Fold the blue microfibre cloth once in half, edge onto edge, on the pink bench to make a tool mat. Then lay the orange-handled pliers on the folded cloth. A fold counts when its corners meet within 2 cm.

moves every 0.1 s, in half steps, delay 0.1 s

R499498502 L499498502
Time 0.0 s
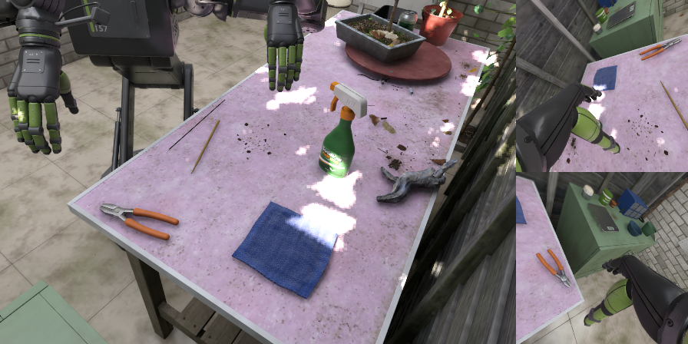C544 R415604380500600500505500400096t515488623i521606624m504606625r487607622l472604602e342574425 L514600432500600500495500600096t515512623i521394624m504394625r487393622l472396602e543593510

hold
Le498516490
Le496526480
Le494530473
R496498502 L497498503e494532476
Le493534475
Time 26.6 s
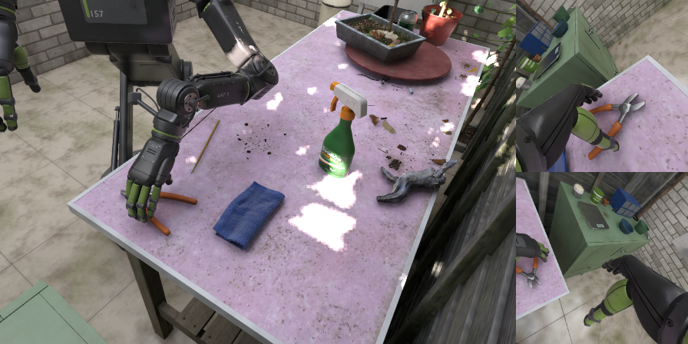C544 R400594382499600500505500400096t515488623i521606624m504606625r487607622l472604602e328566429 L449647378500600500550500587096t515508624i521398625m504398625r487398622l473401605e506616457

L497520500
L499516502
hold
L500504503
Lm501499500
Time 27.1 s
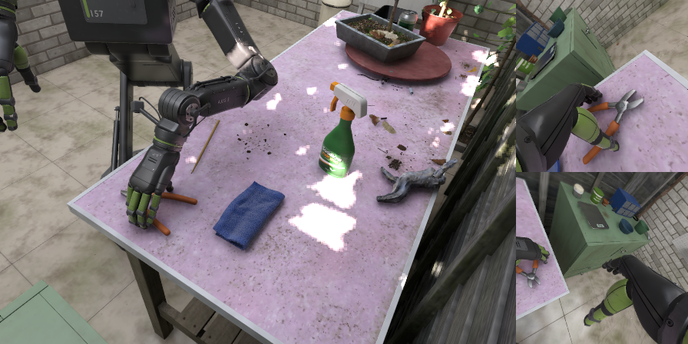C544 R400594382499600500505500400096t515488623i521606624m504606625r487607622l472604602e328566429 L448651377499600499551501586096t515508624i521398625m504398625r487398622l473401605e506617458

hold
R499498502 Lt500493500i500506500m500505500r500504500l500505502
Lm500506500
Lt500494500i500505500r500504500l500505502
Lt500494500i500505500m500506501r500504500l499506502
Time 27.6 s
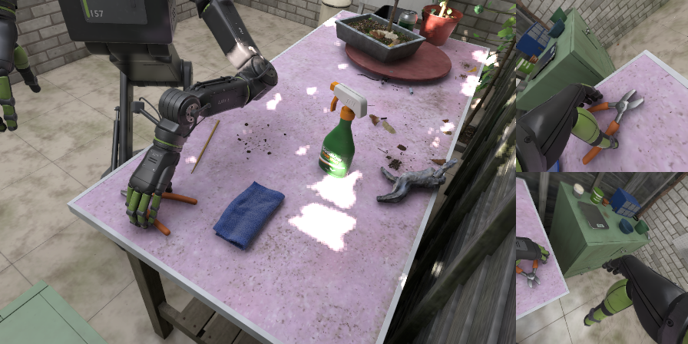C544 R400594382499600500505500400096t515488623i521606624m504606625r487607622l472604602e328566429 L448651377499600499551501586087t515503624i521403625m504400625r488401622l473407608e506617458

Lt500499500i500506500m500507501r500504500l499505501
Lr500504500l499503500
Li500506500r500504500l499499499
Li500506500m500506500r500504500l499497498
Li500506500r500505500l499497498
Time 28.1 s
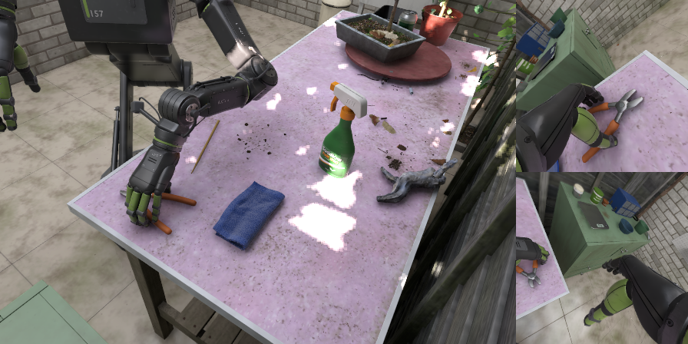C544 R400594382499600500505500400096t515488623i521606624m504606625r487607622l472604602e328566429 L448651377499600499551501586079t515501624i521410625m504403625r488406622l473417611e506617458

Li500506500m500506500r500505500l499496498
Li500506500m500506500r500505500l499492498
Li500506500r500505500
Li500505500m500505500r500499500
Li500505500m500505500r500498500
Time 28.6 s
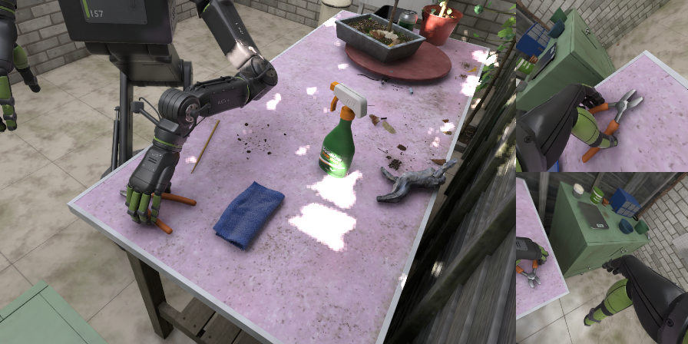C544 R400594382500600500505500400096t515488623i521606624m504606625r487607622l472604602e328566429 L448651377499600499551501586073t515501624i521416625m504411625r488413622l472412610e506617458

Li500505500m500505500
Li500505500m500505500
Li500505500m500505500
Li500505500m500500501
Lt500487501i500505500m500502500r500501500
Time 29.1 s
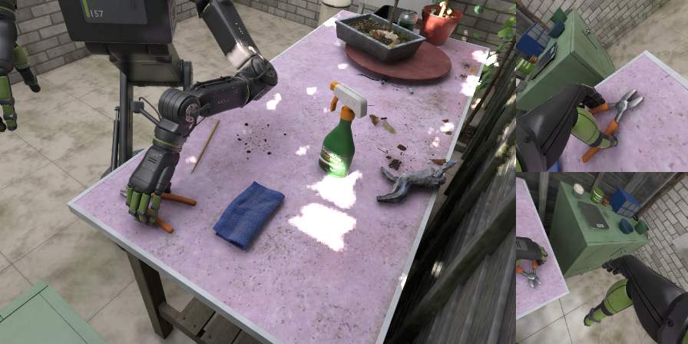C544 R400594382500600500505500400096t515488623i521606624m504606625r487607622l472604602e328566429 L448651377499600499551501586068t515501624i521419625m504417625r488411622l472410609e506617458

Lt501474500i499511499m500504500r500503500l500501500
Lt502465497i499515498m500507499r500504500
Lr500504500l500502500
Lt502471493i500518496m501511498r500504500l500502501
Lt502472493i500521495m501511498r500504500l500503501
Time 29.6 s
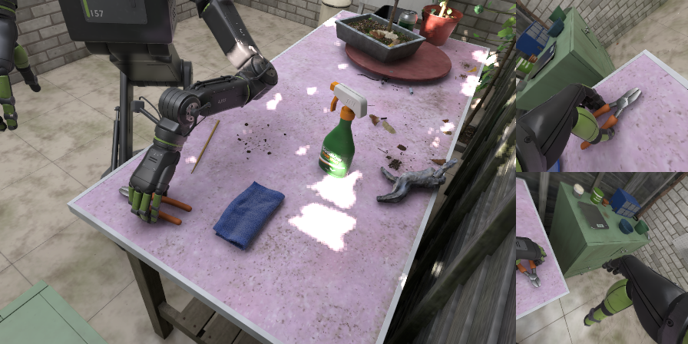C544 R400594382499600500505500400096t515488623i521606624m504606625r487607622l472604602e328566429 L449651377500600500551500586046t515485625i521426625m504424624r488415622l472411609e506617458

L499502502t502472493i500522495r500504500
L500490503t502471493i499522495m500509499r500504499l501500500
L503476503i499521495r500504499l500499500
L510454501r500504500
L516442500r500504500l500499500
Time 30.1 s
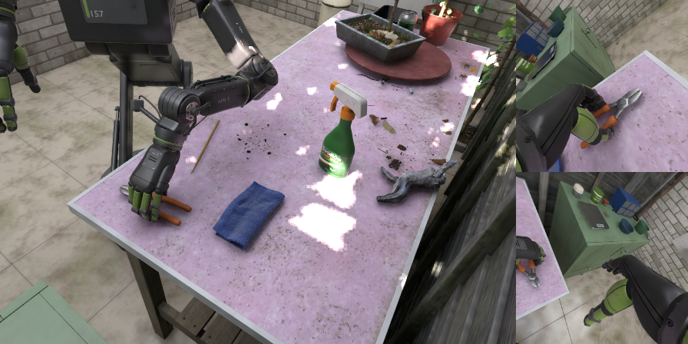C544 R400594382499600500505501400096t515488623i521606624m504606625r487607622l472604602e328566429 L449650377500600500551500586044t515485624i521427626m504427625r488421621l473413610e506616457

L516448500
L511464502m500509497r500504500
L504480501
hold
L499496502t503470493r500503500
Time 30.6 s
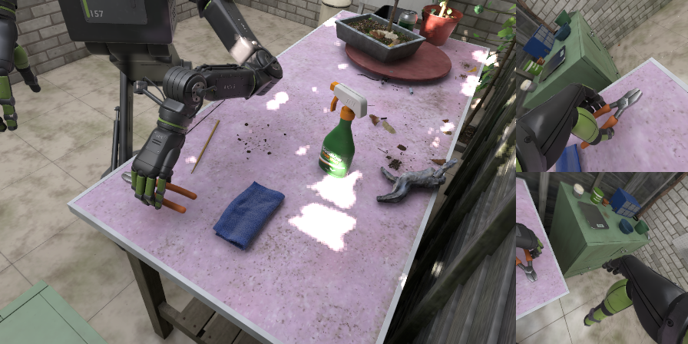C544 R400594382499600500505500400096t515488623i521606624m504606625r487607622l472604602e328566429 L452639377500600500551500586044t515485624i521427626m504427625r488426621l473412610e508612456

hold
hold
Lr500503499
hold
hold
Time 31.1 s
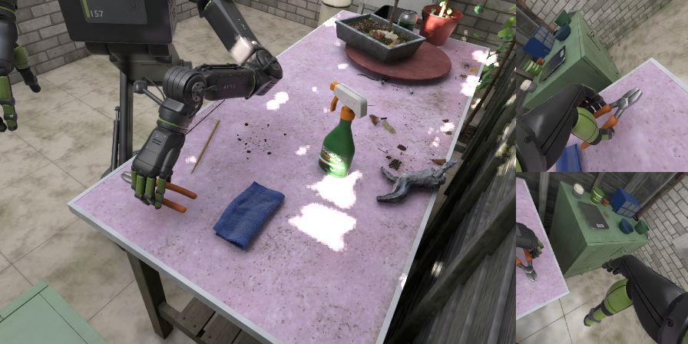C544 R400594382499600500505500400096t515488623i521606624m504606625r487607622l472604602e328566429 L452639377500600500551500586044t515486625i521427626m504427625r488428621l473412610e508612456

hold
L507496501500494500500
L517494502500486500500
L526492501500478500500
L534490501498470499500
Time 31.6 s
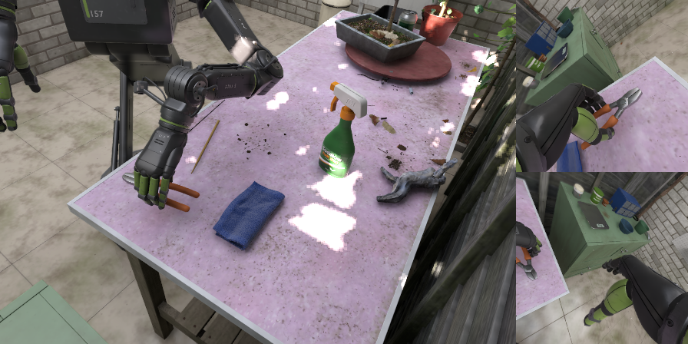C544 R400594382499600500505500400096t515488623i521606624m504606625r487607622l472604602e328566429 L454639377500600500547500588044t515486625i521427626m504427625r487428621l473412610e509612457

L540488500498466499500
L543488500500464500500
L540490500500464500500
L541490501500464500500
L543490500500464500500
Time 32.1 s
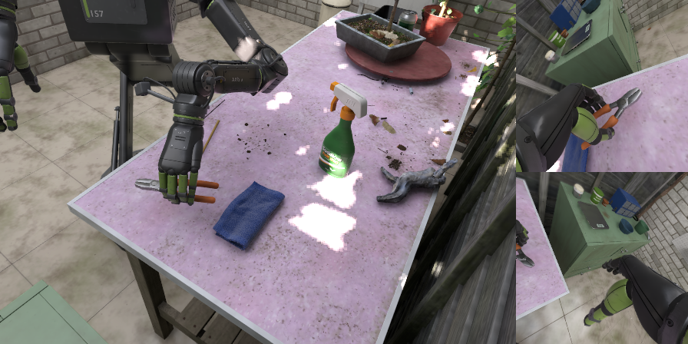C544 R400594382499600500505500400096t515488623i521606624m504606625r487607622l472604602e328566429 L465638376500600500517500598044t516486625i521427626m504427625r487428621l473412610e512612459

L543490500498464499500
L543492500498464499500
L543492500500464500500
L544494498501462498500
L545494500501462498500t501470493r500502500
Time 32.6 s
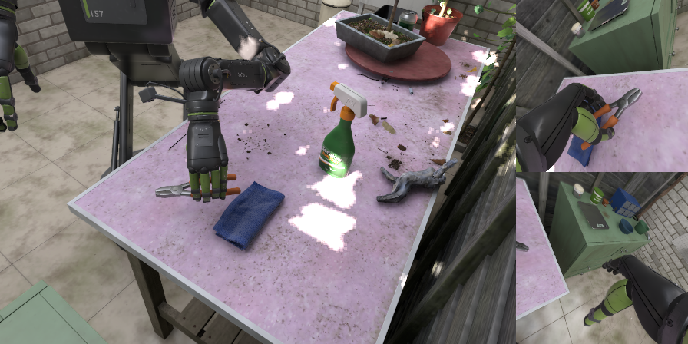C544 R400594382499600500505500400096t515488623i521606624m504606625r487607622l472604602e328566429 L477636376499600499483500599044t516486625i521427626m504427625r487428621l473412610e514612461

L545496500500464500500
L545496500498464499500
L547500501498464499500
L548500500500464500500
L548502500500464500500
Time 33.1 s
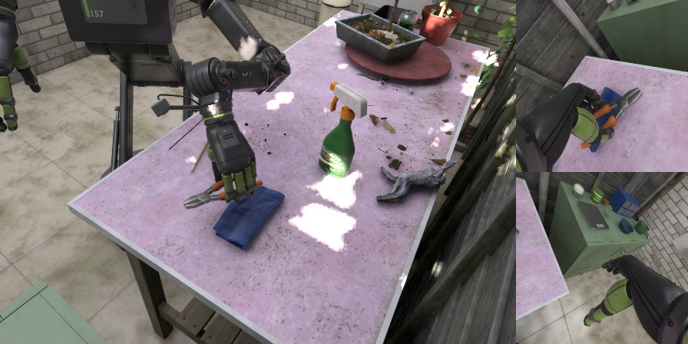C544 R400594382499600500505500400096t515488623i521606624m504606625r487607622l472604602e328566429 L490636375500600499450500587044t515486624i521427626m504427625r487428621l473412610e514612461

L547504498500464500500e498492493
L548514500501464498500
L548524500500468497500
L531538501500480500500
L514544502500492500500
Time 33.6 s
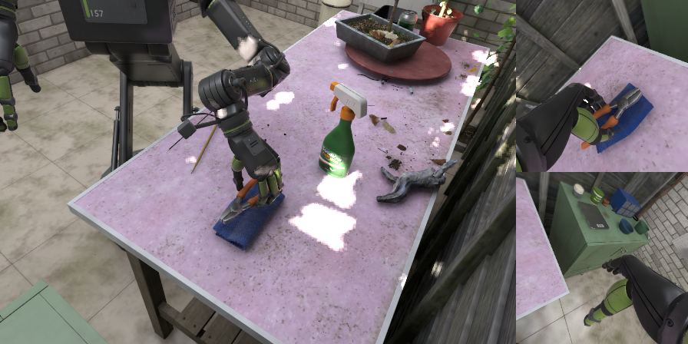C544 R400594382499600500505500400096t515488623i521606624m504606625r487607622l472604602e328565429 L504641374500600500425500566044t515486624i521427626m504427625r487428621l473412610e513612460

L503536503
L499522502
Lt503466491i499522494m500512497r500504499
hold
L499498502
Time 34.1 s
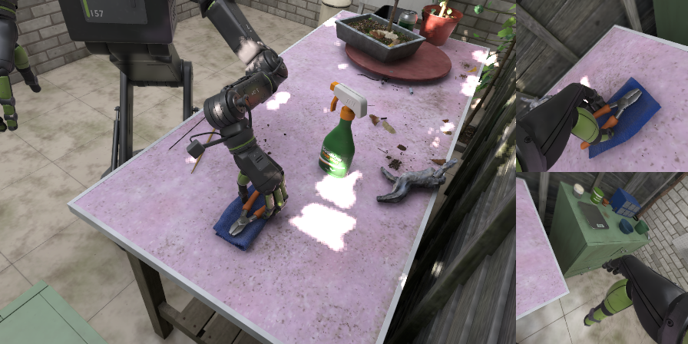C544 R400594382499600500505500400096t515488623i521606624m504606625r487607622l472604602e328565429 L506649374500600500422500563043t515486624i521428626m504427625r487428621l473412610e512615461

hold
L499500502t502467492i500520495r501502500l500499500
L499498502t501479498i500509500m500501500r500495501l500495498
Lt500506502i500488503m500486502r500483504l500492497
L499496502t500524499i500470499m500470500r500472502l500488495
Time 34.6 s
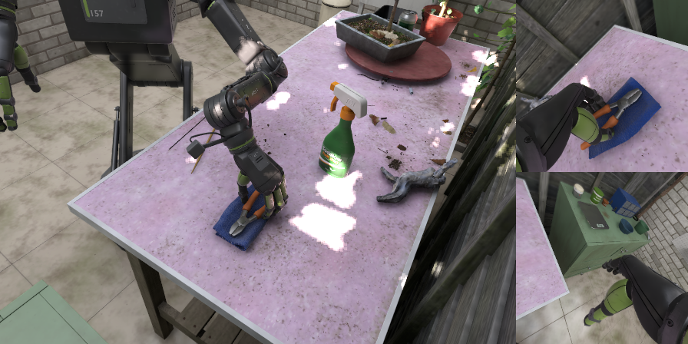C544 R400594382499600500505500400096t515488623i521606624m504606625r487607622l472604602e328565429 L506649374500600500422500563044t515486625i521427626m504427626r488428621l473411609e512615461

L499494502t500528497i500470497m500472499r500477500l500489495
L499482502t500522496i500472493m500478497r500482497l500491496
L499466502t500508498i500490497m500491499r500490498
L499446504i500499500
L496428505
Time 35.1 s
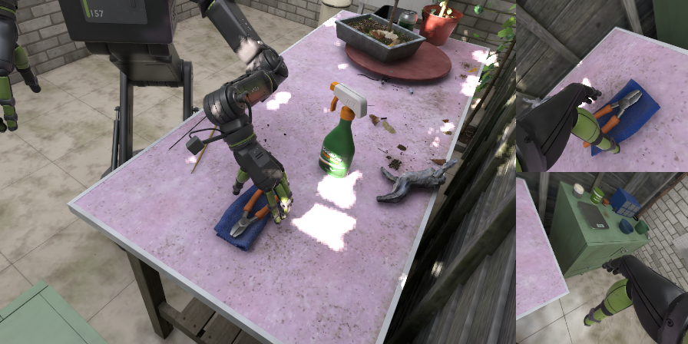C544 R400594382499600500505500400096t515488623i521606624m504606625r487607622l472604602e328566429 L506646374500600500422500563096t515513623i521393624m504394625r487395622l473397603e512614461

L487418512
L474414520e505470483
L465418528
L460426531
L464444529
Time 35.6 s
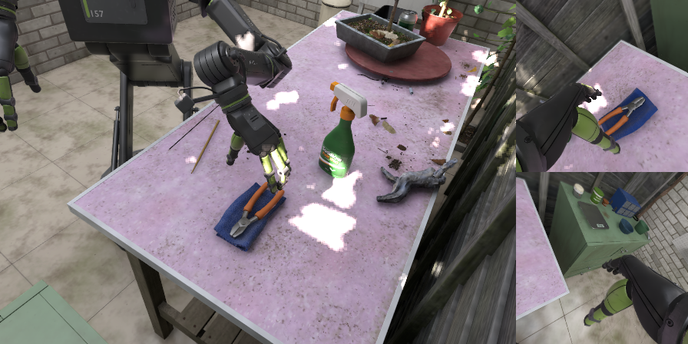C544 R400594382499600500505500400096t515488623i521606624m504606625r487607622l472604602e328566429 L502625378500600500422500563096t515512623i521394624m504393625r487393622l473397603e514607457

L474464520
L486482509
L495492503
hold
hold
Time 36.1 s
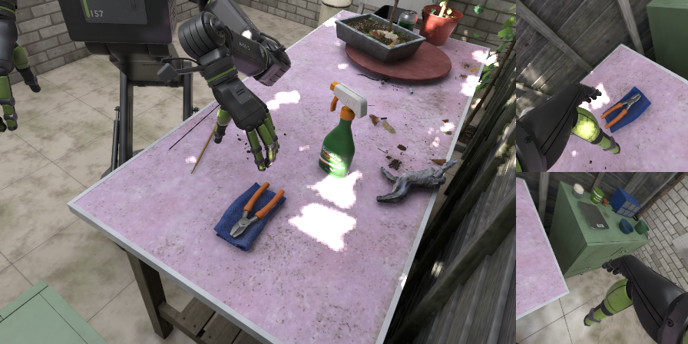C544 R400594382499600500505500400096t515488623i521606624m504606625r487607622l472604602e328566429 L496617382500600500422500563096t515512623i521394624m504393625r487393622l473397603e513605455

hold
hold
hold
hold
hold
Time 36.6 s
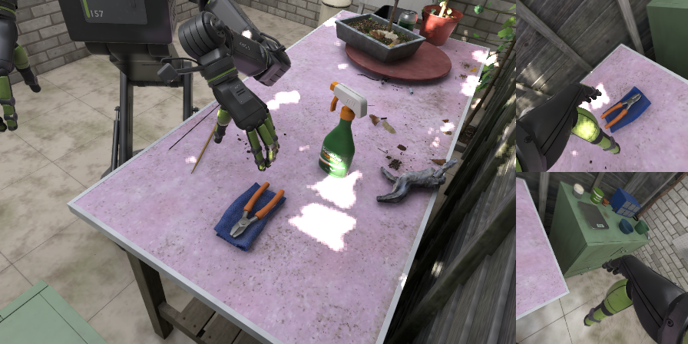C544 R400594382499600500505500400096t515488623i521606624m504606625r487607622l472604602e328566429 L496617382500600500422500563096t515512623i521394624m504393625r487393622l473397603e513605455

hold
hold
hold
hold
hold
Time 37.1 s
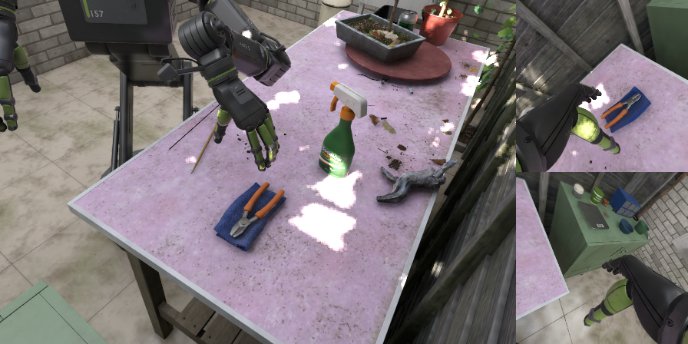C544 R400594382499600500505500400096t515488623i521606624m504606625r487607622l472604602e328566429 L496617382500600500422500563096t515512623i521394624m504393625r487393622l473397603e513605455

hold
hold
hold
hold
hold
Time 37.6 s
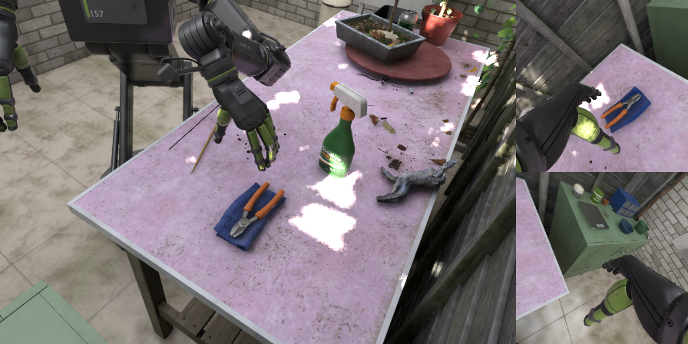C544 R400594382499600500505500400096t515488623i521606624m504606625r487607622l472604602e328566429 L496617382500600500422500563096t515512623i521394624m504393625r487393622l473397603e513605455

done
